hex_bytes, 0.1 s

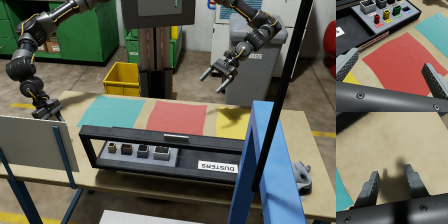R -457 771 914, 38 91 -19, -47 1 -88, 43. L 191 664 1105, -70 57 -43, -52 0 85, 110. Base. Camera 884, 0 60 80, 100 0 0

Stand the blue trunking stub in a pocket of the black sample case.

73688579E7D87EB83F9B0800800800800800800006800800800
